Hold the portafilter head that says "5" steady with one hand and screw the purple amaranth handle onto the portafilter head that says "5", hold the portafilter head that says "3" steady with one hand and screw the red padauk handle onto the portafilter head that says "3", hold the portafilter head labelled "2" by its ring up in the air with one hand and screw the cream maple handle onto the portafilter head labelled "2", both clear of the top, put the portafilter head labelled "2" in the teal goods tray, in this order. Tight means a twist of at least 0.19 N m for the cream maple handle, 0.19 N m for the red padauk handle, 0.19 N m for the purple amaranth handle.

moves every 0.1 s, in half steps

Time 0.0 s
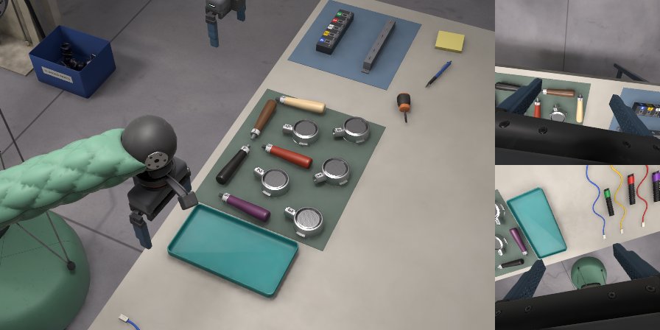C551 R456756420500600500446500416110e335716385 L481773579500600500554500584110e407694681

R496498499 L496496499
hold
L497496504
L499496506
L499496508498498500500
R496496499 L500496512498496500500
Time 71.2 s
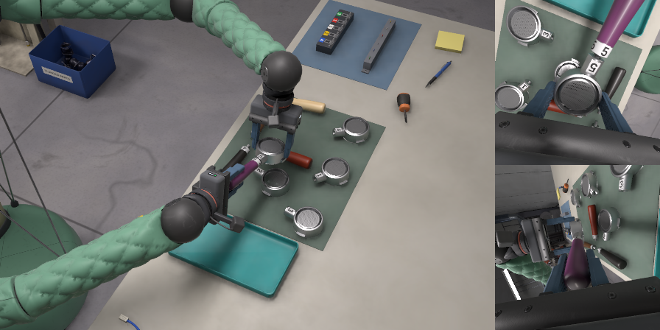C551 R489789475550534580485594469029e341793395 L506800502488598482407496537069e450774619

R496496499537524555500
R496494499548532575500
R496494501554536585500
R496496501557538589500
R496496499561540594500e511462496
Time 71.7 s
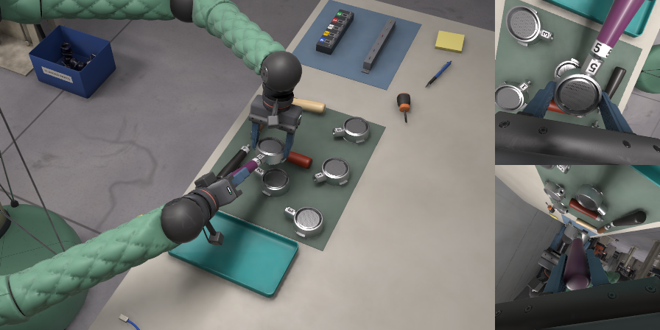C551 R489789476551533580427565519029e341785391 L506801502488598482407496537069e450774619

R496496499561540594500
R496496499561538594500
R496496501561538594500e514456500
R496496501559538592500
R496496501559538592500
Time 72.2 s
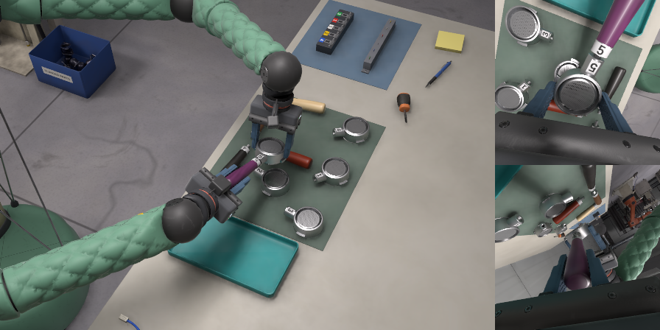C551 R489789475552533579428467561029e341770387 L506801502488598482407496537069e450774619

R496496501561538594500
R494496501559536594500e523446510
R494496501561536594500
R496496501561538594500
R496494501561538594500
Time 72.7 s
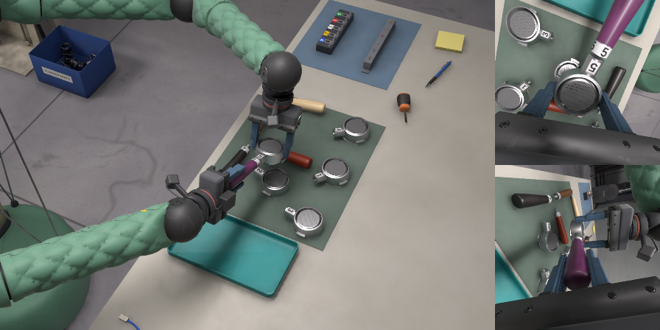C551 R489789475552534578521406527029e342753386 L506800502488598482407496538069e450774619

R496494501559536592500
R495494503561538594500e524450523 Le503504482
R495494503561538592500
R495494503559538592500
R496496501559536590500
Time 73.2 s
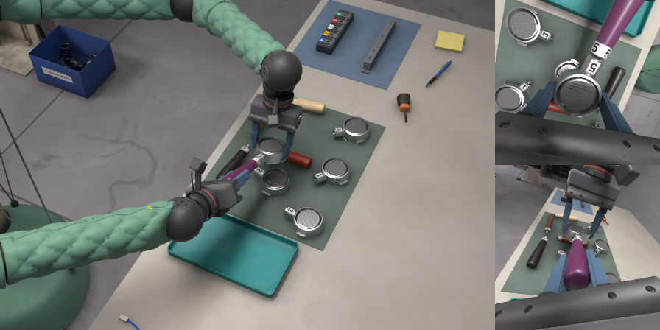C551 R489789476551534579584461462029e345737389 L506800502488598482407496538069e450774619

R496496501559536592500
R496496501561538594500
R496494501559538594500e532450540
R495494503561538594500
R495494503561536594500
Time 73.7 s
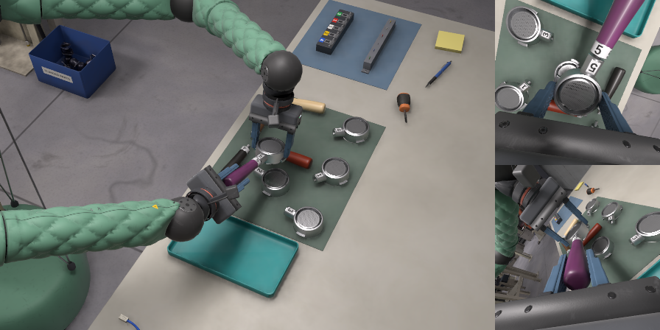C551 R489789476551534579552561440029e348721395 L506800502488598482407495537069e450774619

R496496501561536592500
R496496501558534585500
R496496501548528571500
R496494501534520551500
R496494501518508525500e525498529
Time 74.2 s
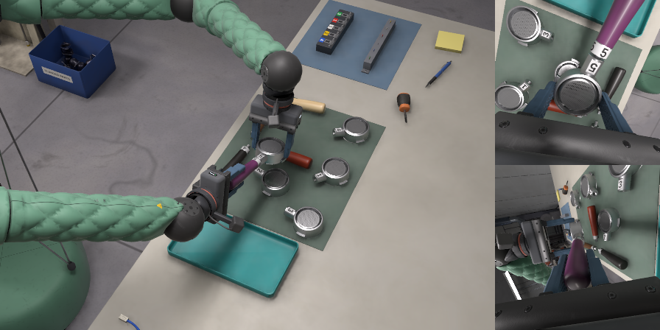C551 R489789476551534579485594469029e351711402 L506800502488598482407495537069e451774619

R496496501507500507500
hold
hold
hold
R496494499500498498510
R496494501
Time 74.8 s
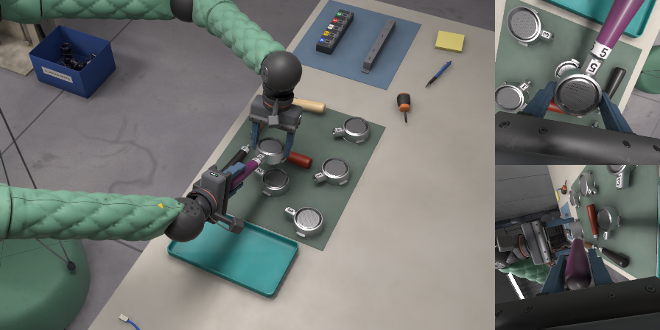C551 R489789476550534579484594470039e351709403 L506800502488598482407496537069e450774619

R496496501502500500500
R496498499502500500500
R496498497500498498500
R496496499487492480500
R496496499471482456500
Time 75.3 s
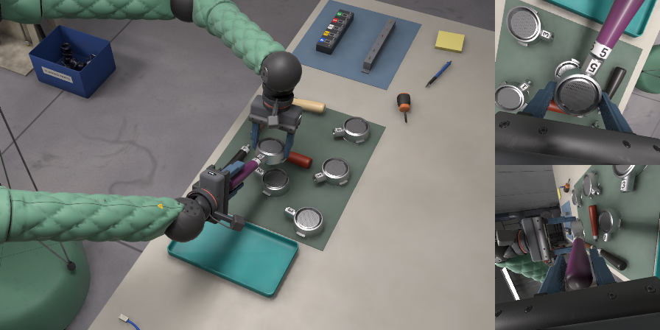C551 R489789476550534580495593463039e351711402 L506801502488598482407496537069e451774619

R496496499457472434500
R496498499446464415500
R496498499443460411500
R498498498439460406500
R498496500439460406500
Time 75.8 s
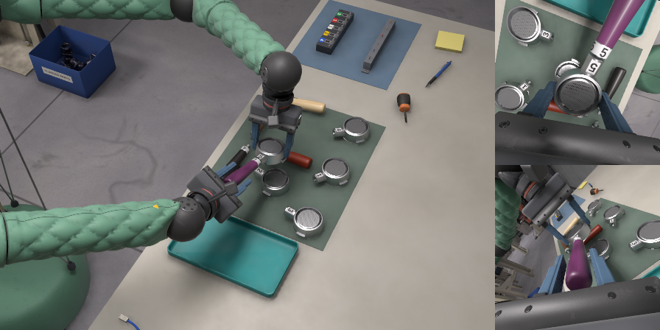C551 R489789476550535579572535440039e348723395 L506800502488598482407496537069e451774619

R496496499441460408500
R496496501441460408500
R496498499441460406500
R496496499441460406500
R496496499443462409500e503568496
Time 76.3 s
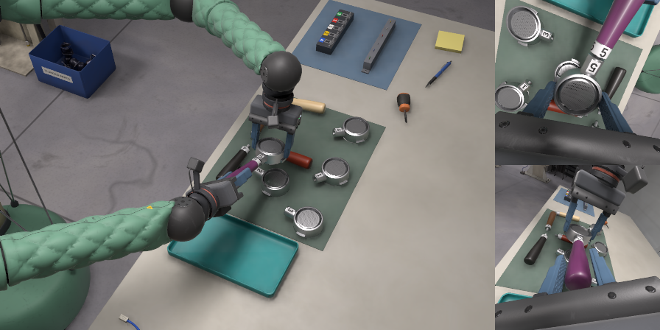C551 R489789476550535579574436481039e345738389 L506800502488598482407496537069e450774619

R498496500441462406500
R498496500443462409500
R496498499439460408500
R498496500441462408500
R496496501441460408500
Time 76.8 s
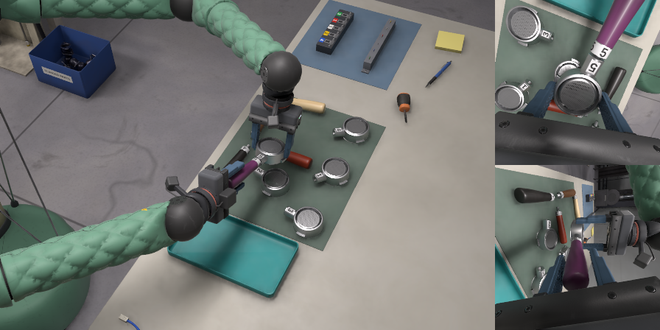C551 R489789476551534579494410543039e343754386 L506800502488598482407496537069e450774619

R496498499441460406500
R498494500443460407500e509576518
R496498499443462409500
R496496501441462408500
R496496499441460408500
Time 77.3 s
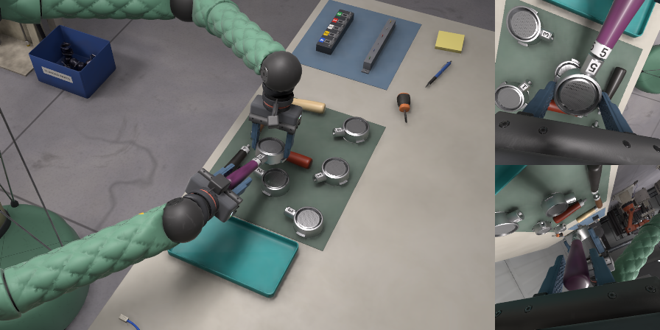C551 R489789476551534579419486558039e341771388 L506800502488598482407496537069e450774619

R496496501441460408500
R498496502443462409500e511562528
R498496502441460406500
R496496499439460406500
R496498499441460408500e513544529
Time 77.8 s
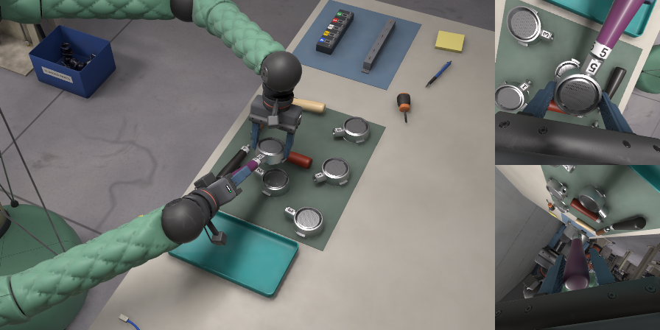C551 R489789476550533580437577507039e341786392 L506800502488598482407496537069e450774619

R498496500443462411500
R498494502449466422500
R496496501458472436479
R496496499473482457500
hold
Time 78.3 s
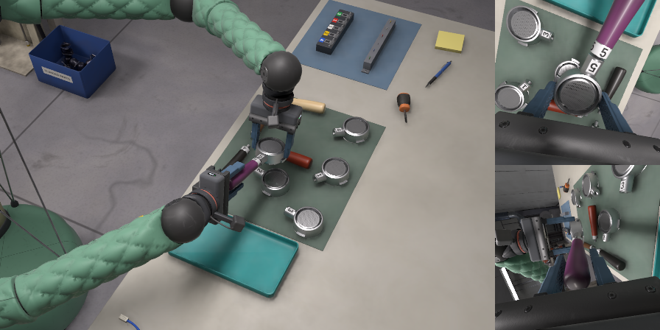C551 R489790476550534580492593465039e341793395 L506800502488598482407496537069e450774619

hold
R498494500500500500500
hold
hold
hold
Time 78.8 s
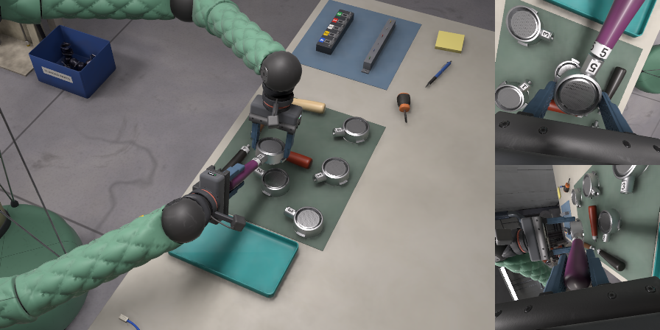C551 R489789476550534580492593465029e342793396 L506800502488598482407496537069e450774619

R496496499
R496496499511508516500
R496496499527518541500
R496496499542528564500
R496496501551534578500e511474498
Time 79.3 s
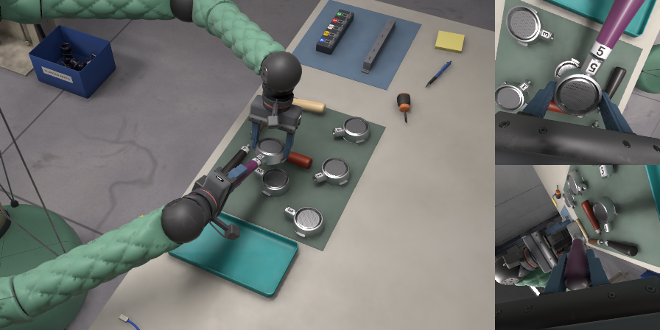C551 R489789476550533580455589491029e341791394 L506801502488598483407496537069e450774619

R496496499556536587500
R496494499557538589500
R496496501561540594500
R496496501561540594500e513458496
R496496499559538592500
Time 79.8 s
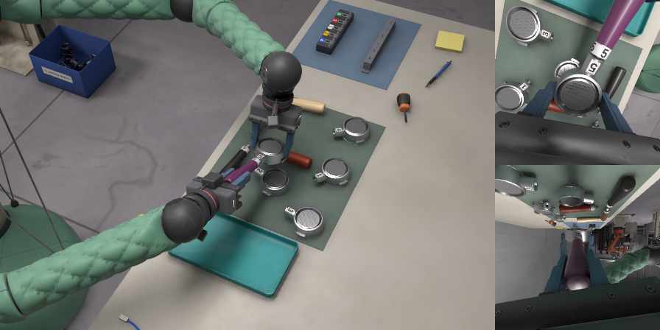C551 R489789476551533579415512550029e341779389 L506801502488598482407496537069e450774619

R496496499561538594500
R496496501559538592500e518452503
R496496501559538594500
R494496501559536594500
R494496501561538594500
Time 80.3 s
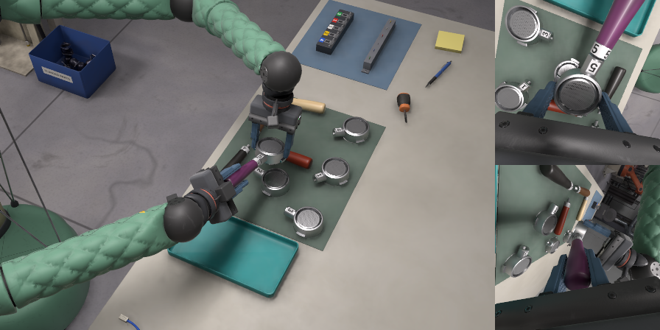C551 R489789476552534579470421554029e342763387 L506801502488598483407496537069e450774619

R496496501559538592500
R496496501561538592500e522446514
R496496501559536592500
R496494501561536594500 L498492500498498502500
R496494501559538592500 L498492500
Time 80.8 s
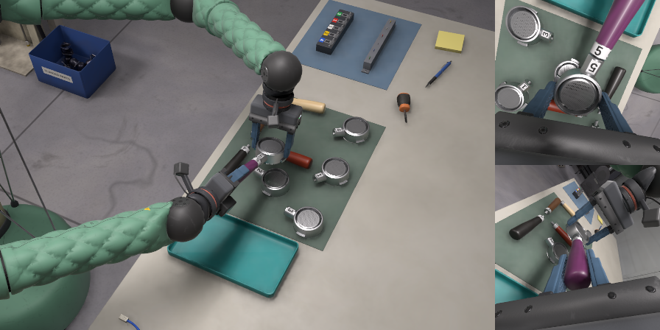C551 R489789476551534579559420496029e344746387 L506800502488598482407495537069e451774619

R496496501561538594500
R494496501559538592500
R494496501559538592500
R496496501561538594500
R496496501559536592500
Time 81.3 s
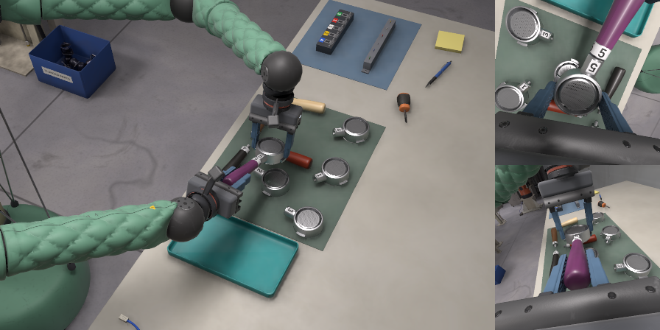C551 R489789476551534579582510443029e346731391 L506800502488598482407495537069e451774619

R496496501559536592500
R494496501559536592500
R494496501559536592500
R496496501559536590500
R496496501555534583500
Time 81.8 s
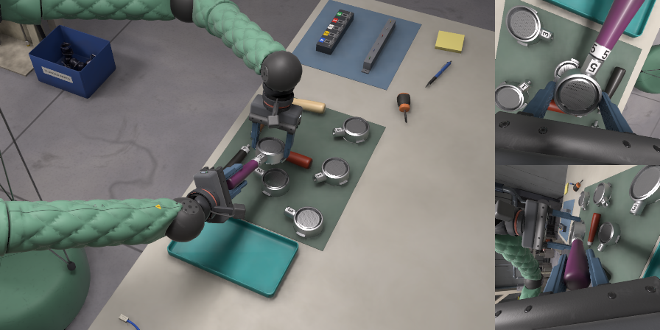C551 R489789476551534579513588454029e349717398 L506800502488598482407495537069e451774619

R496494501545526569500
R496496501531516544500e529490533
R494496501513506519500
hold
hold
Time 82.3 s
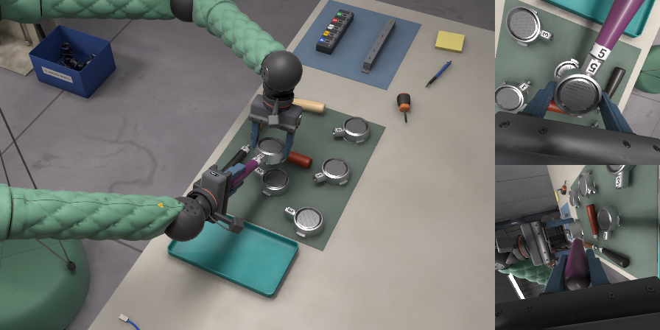C551 R489789476550534579483594470029e351710403 L506800502488598482407495537069e450774619

R496496499500498498510
hold
L496494499
hold
hold
R496496499492494486500
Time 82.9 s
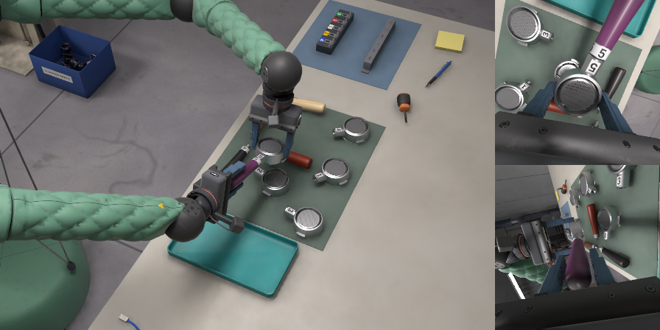C551 R489789476550534580484594470039e351710403 L506800502488598482407495537069e450774619

R496496499479486468500
R496498499465476445500
R496498499451466422500
R496498499443462411500
R498496500441462408500
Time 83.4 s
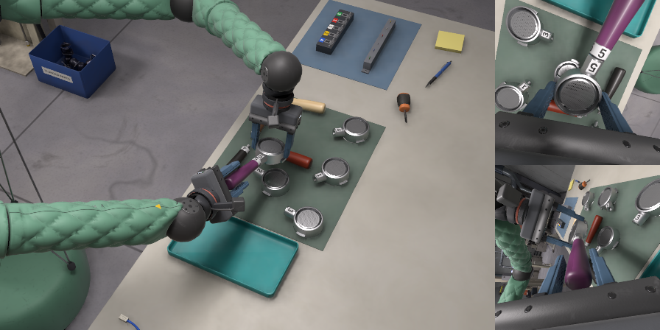C551 R489789476550534580544569443039e349719397 L506800502488598482407495537069e450774619

R498496502439460406500
R496498499441460408500
R496498499441460408500
R496498499441460406500
R496496499441460406500
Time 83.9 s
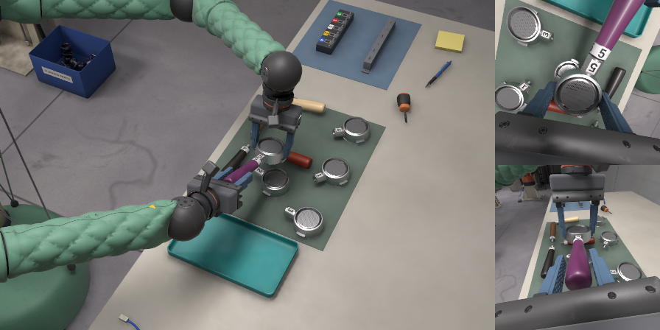C551 R489790476550535579586471458039e346734390 L506800502488598482407495537069e450774619

R496496499441460406500
R498496500443462409500
R498496500443462409500e506568503 Le503506480
R496496499441462408500
R496496499441462408500
